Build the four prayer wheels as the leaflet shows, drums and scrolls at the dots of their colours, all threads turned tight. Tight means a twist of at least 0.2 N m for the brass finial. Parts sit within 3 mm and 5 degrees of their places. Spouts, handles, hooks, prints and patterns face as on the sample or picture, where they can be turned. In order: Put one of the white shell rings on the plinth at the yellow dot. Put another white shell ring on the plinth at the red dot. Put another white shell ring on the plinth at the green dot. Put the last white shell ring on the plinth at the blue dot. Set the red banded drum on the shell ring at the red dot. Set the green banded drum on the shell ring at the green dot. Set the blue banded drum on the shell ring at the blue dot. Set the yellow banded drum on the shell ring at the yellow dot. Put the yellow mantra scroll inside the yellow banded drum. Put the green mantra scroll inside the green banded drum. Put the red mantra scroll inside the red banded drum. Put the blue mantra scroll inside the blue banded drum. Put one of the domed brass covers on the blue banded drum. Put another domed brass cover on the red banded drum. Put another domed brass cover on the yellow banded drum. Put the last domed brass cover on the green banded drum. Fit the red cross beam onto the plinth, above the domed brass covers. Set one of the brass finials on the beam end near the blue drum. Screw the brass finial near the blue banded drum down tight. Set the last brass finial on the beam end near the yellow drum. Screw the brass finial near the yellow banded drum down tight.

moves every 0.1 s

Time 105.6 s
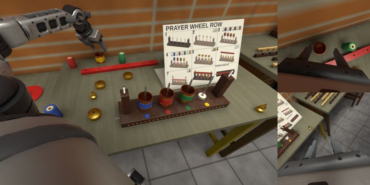C545 R625539252535571561587500450044e604527151 L445581412516587547595500469069e407531320 E538547

L493503503500499500500
L496502501500499500500
hold
hold
hold
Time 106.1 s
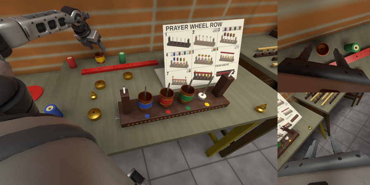C545 R625540252535571561587500450044e604527151 L443582413516587547595500469069e407531320 E538547

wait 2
L500504500
L500509501
L500516501
L500519501
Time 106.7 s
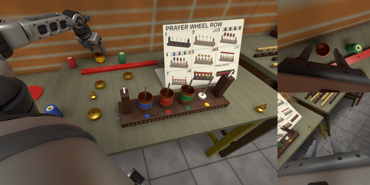C545 R626540252535571561587500450044e604527151 L443586413516587547595500469069e407531321 E538547

L500516500
L501511500
L501508500
L500507500
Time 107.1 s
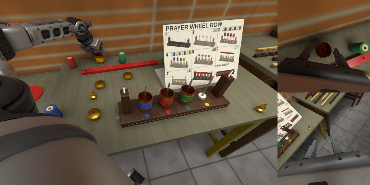C545 R626540252535571561587500450044e604527151 L443591413515587547595500469069e408532321 E538547

hold
hold
L500500500500500500496
hold
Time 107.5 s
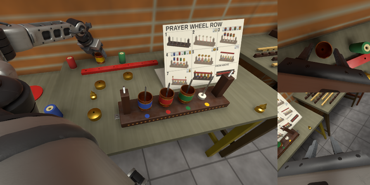C545 R626540252535571561587500450044e604527151 L443592413516587547595500469065e408532321 E538547

L500500500500500500496
hold
L500500500500500500496
hold
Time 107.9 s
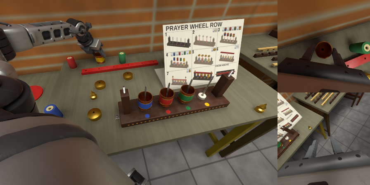C545 R626540252535571561587500450044e604527151 L443592413516587547595500469057e408532321 E538547

L500500500500500500496
hold
L500500500500500500496
hold
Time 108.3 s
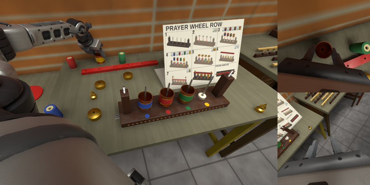C545 R626540252535571561587500450044e604527151 L443592413516587547595500469052e408532321 E538547

hold
hold
L500493500500500500496
L502484499
L510472494
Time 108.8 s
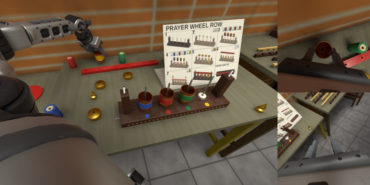C545 R626539252535571561587500450044e604527151 L444588413515587547595500469052e408532321 E538547

L519465488
L528464482
L535468477
L540473475
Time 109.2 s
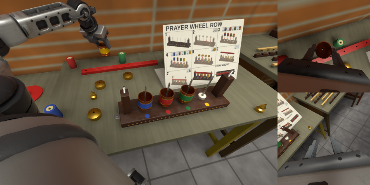C545 R626540252535571561587500450044e604527151 L457573404515587548595500469052e406530320 E538547

L543476474
L544479473
L544481473
L544483473
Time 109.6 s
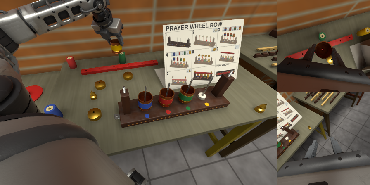C545 R625540252535571561587500450044e604527151 L476564392515587548595500469052e410530323 E538547

L544483472e519497515
Re499498499 L545484472e522495516
L545485472
L545487472
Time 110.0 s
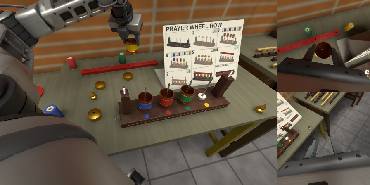C545 R626540252535571561587500450044e603527151 L496558380515587548595500469052e420529330 E538547

L545487471
L546488471
L546489472e541493515
L546490472e541489512
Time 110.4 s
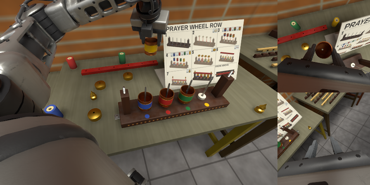C545 R625540252535571561587500450044e603527151 L516552367515587548595500469052e436527338 E538547

L546491471e546492510
L546492471e547493507
L546494471
L546495471
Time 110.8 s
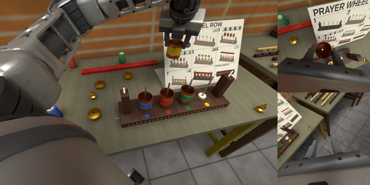C545 R626540252535571561587500450044e604527151 L536549354515587547595500469052e457523341 E538547

L546496470e547484495
L546499470e547483491
L546501471e545490489
L543507473
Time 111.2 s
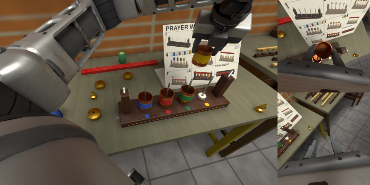C545 R626539252535571561587500450044e604527151 L557549341515587547595500469052e479517337 E538547

L538510476
L526510483
L514507491
L506504497500500499500
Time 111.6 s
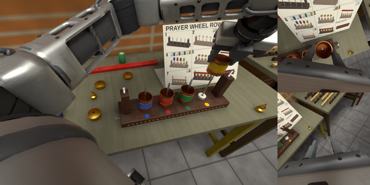C545 R625540252535571561587500450044e604527151 L566553335515587548595500469052e491518332 E538547

L503502498
L501501499
hold
hold
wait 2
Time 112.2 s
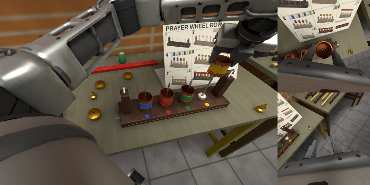C545 R626540252535571561587500450044e604527151 L567553334516587548595500469052e491519332 E538547

L499503500
L499507499
L499509499
L500510500
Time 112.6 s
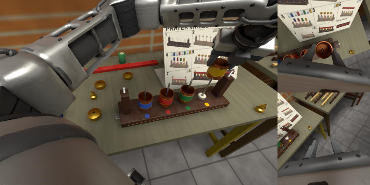C545 R626540252535571561587500450044e604527151 L567557334516587547595500469052e491520332 E538547

L500511500
L500514500
L500522500
L500531500
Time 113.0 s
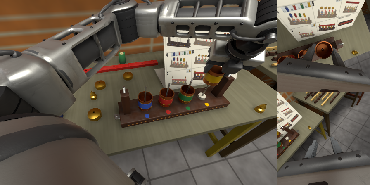C545 R626540252535571561587500450044e604527151 L567565334516587548595500469052e491524333 E538547

L500536500
L500536499
L500530499
L500521500
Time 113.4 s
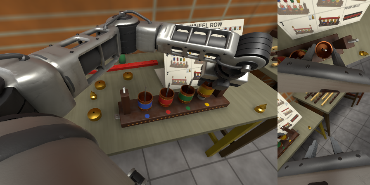C545 R625540252535571561587500450044e604527151 L567579334515587548595500469052e491531333 E538547

L500513500
L500508500
hold
hold
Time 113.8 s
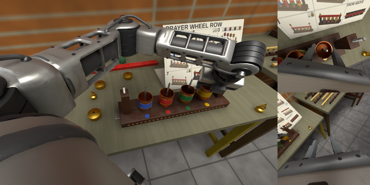C545 R626540252535571561587500450044e604527151 L567582334516587548595500469052e491533333 E538547

L500501500499500500514
hold
L500500500500500500500
hold
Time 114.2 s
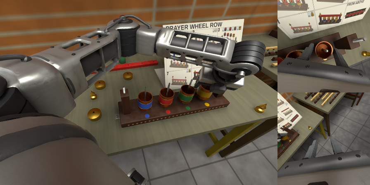C545 R625540252535571561587500450044e604527151 L567582334516587547595500469066e491533333 E538547

hold
L500494500
L500487500
L498479502
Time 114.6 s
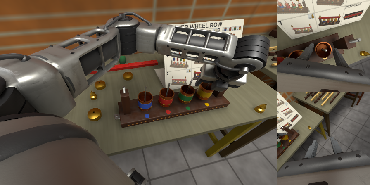C545 R626540252535571561587500450044e604527151 L567579334516587547595500469066e491532333 E538547

L495472506
L492465514500502500500
L490461521501504500500
L489460527502506500500
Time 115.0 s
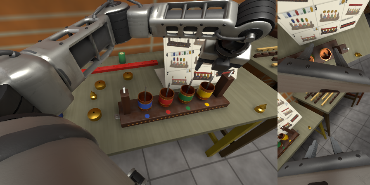C545 R625540252535571561587500450044e604527151 L563563341518586547594500465066e486525335 E538547

L490460531502507499500
L490462534502509499500
L490465537503510499497
L491467540503510498500
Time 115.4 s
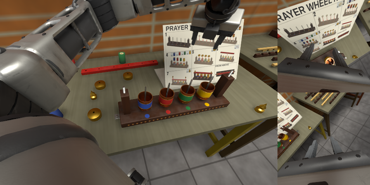C545 R625540252535571561587500450044e604527151 L559547357526584547588500453063e476519338 E538547

L491470541503511498500
L491472542504511498500
L491475544504511498496
L490479546503512498500
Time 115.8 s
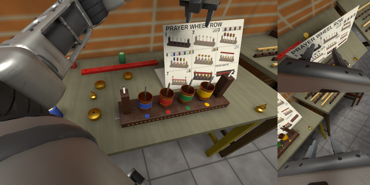C545 R626540252535571561587500450044e604527151 L555535376536581546579500438059e469516339 E538547

L490484548503513498500
L490490549503513498500
L491497548503512497500
L491507547503512497500
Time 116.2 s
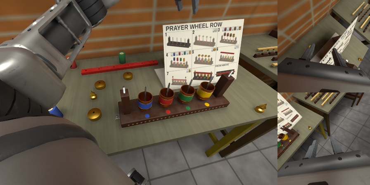C545 R625540252535571561587500450044e604527151 L551531397548578541566499425059e468516339 E538547

L490517545503512497500
L491529538503511497500
L492538530503511498500
L494545520503511498500
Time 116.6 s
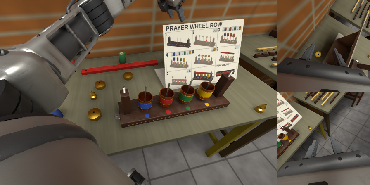C545 R626540252535571561587500450044e604527151 L547545412557574534552500414059e471522339 E538547

L495549512502510497500
L495551506502508497500
L497550501502508498500
L498547497501506499500
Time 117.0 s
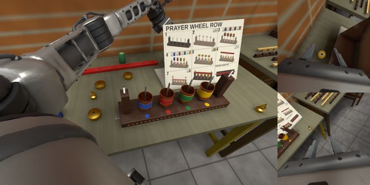C545 R626540252535571561587500450044e604527151 L545567414564571528540500408059e469534340 E538547

L498542495500504499500
L499530496
L500517497
L500508498
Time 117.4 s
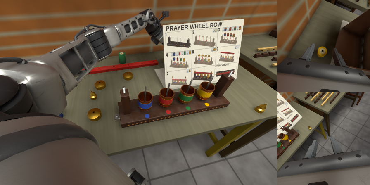C545 R626540252535571561587500450044e604527151 L545579413565571527538500408059e467541339 E538547

L499504499
hold
hold
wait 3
L501506500
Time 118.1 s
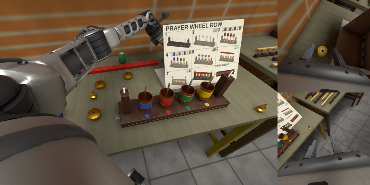C545 R625540252535571561587500450044e604527151 L545579413565571527538500408059e467542339 E538547

L501512501
L501515500
L501514500
L500511500
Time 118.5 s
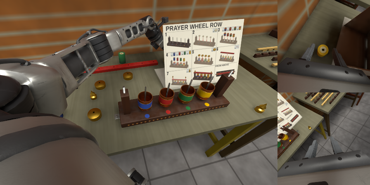C545 R625540252535571561587500450044e604527151 L545585413565571527538500408059e468544339 E538547

L500508500
L500505500
hold
hold
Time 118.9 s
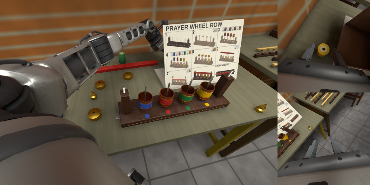C545 R626540252535571561587500450044e604527151 L545587413565571527538500408059e469545338 E538547

L500499500500500500496
hold
L500500500500500500496
hold
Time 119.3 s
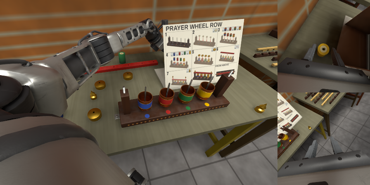C545 R625540252535571561587500450044e604527151 L545587413565571527538500408050e469545338 E538547

L500500500500500500496
hold
L500500500500501500496
hold
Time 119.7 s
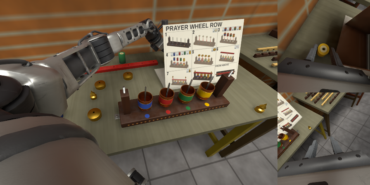C545 R625540252535571561587500450044e604527151 L545587413565571526538500407042e469545338 E538547

L500500500500500500496
hold
L500500500500500500496
hold
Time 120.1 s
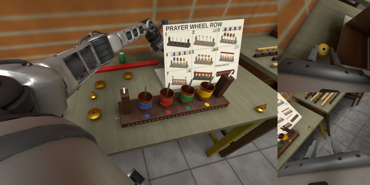C545 R626540252535571561587500450044e604527151 L545587413566571526537500407036e469545338 E538547

L500500500500500500496
hold
L500500500500500500496
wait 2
L500494500
L498488500
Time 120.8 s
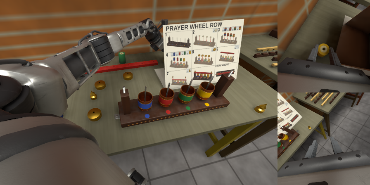C545 R626540252535571561587500450044e604527151 L545586413566571526537500407035e469545338 E538547

L490486498
L479486495
L468483489500498500500
L461480483500496500500
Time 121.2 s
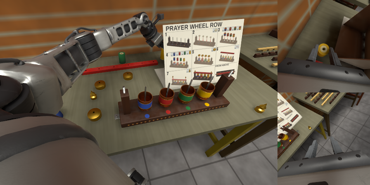C545 R625540252535571561587500450044e604527151 L537579410565571528539500408035e455543339 E538547

L460478477500495500500
L464476472500494500500
L469475467499493499500
L475475463499492499500
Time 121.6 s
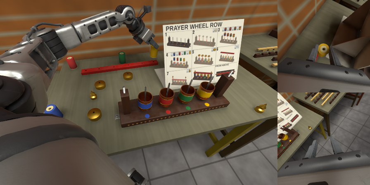C545 R626540252535571561587500450044e604527151 L521569399562570534548500412035e431539335 E538547

L482475459500492500500
L490476456500492500500
L498477454499492500500
L504479454499491500500
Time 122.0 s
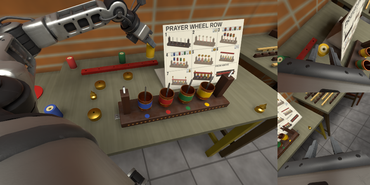C545 R626540252535571561587500450044e604527151 L515559379558571541558500419035e418534329 E538547

L511481454500491500500
L517483455500491500500
L523485457500491500500e529497516
L528487459500491500500e539496520
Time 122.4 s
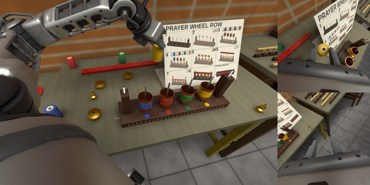C545 R625540252535571561587500450044e604527151 L522552360551571549569500428035e424533333 E538547

L532489462499491500500e549497521
L536491465499491500500e559496519
L540493468500492500500e565493514
L543496472500493500500
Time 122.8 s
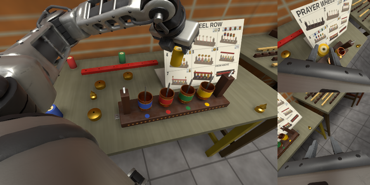C545 R626539252536571561587500450044e604527151 L537547344544571555578500437035e450531340 E538547

L545499477500493499500
L547500481500494499500
L546501486500496500500
L542502490500497500500
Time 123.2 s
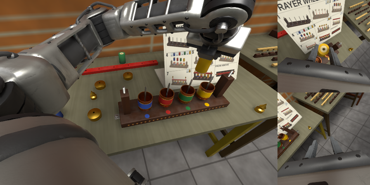C545 R626540252536571561586500450044e603527151 L557547335539571559583500445035e476529339 E538547

L530503495
L517502498
L508501500
L504500500
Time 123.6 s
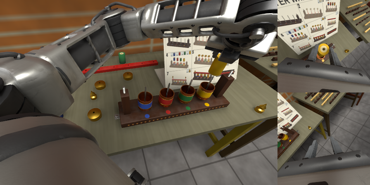C545 R625540252535571561587500450044e604527151 L566548334538571560584500446035e485529336 E538547

L502500500
hold
hold
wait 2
L499503499
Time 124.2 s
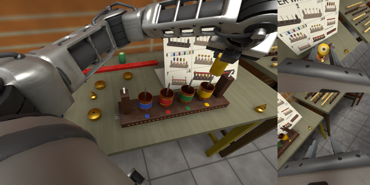C545 R625540252535571561587500450044e604527151 L567548334539571559584500446035e485529336 E538547

L499507499
L500510499500500501500
L500510500
L500511500
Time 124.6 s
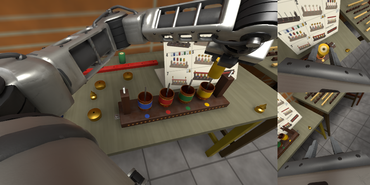C545 R626540252535571561587500450044e604527151 L567552333538571559584501446035e485530336 E538547

L500513500
L500521500
L500530500
L500535500
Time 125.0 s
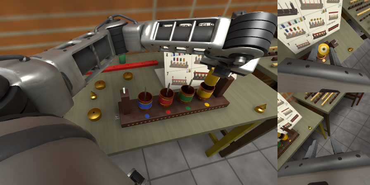C545 R625540252535571561587500450044e603527151 L567561334538571559584501446035e484535336 E538547

L500536500
L500529500
L500521500
L500513500
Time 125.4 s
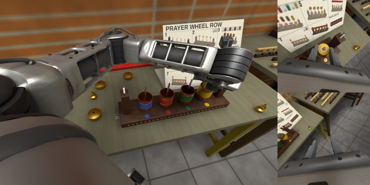C545 R626540252535571561587500450044e604527151 L567574333538571559584500446035e483542335 E538547

L500508500
hold
L499501500
hold
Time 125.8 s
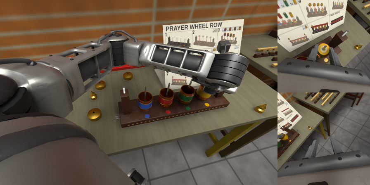C545 R626540252535571561587500450044e604527151 L567576333538571559584500446035e483543335 E538547

hold
L500501500500500500517
hold
hold
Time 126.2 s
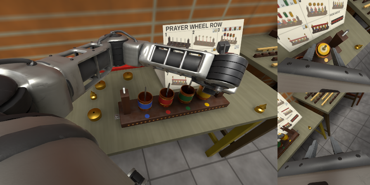C545 R625540252535571561587500450044e604527151 L567576333538571559584500446052e482543335 E538547

hold
L500498500
L500493500
L500487500
L499484499
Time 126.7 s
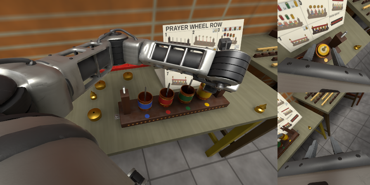C545 R626540252535571561587500450044e604527151 L567574334538571559584500446052e483542336 E538547

L495483497
L482485499e487489506
L469488503499500501500
L459492511498500501500
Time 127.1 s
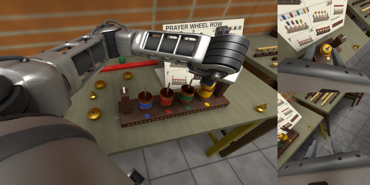C545 R625539252535571561587500450044e604527151 L559567333538571559584500445052e477537338 E538547

L455495519498501501500
L454499523497501502500
L454501525497501502500
L455503527497501502500
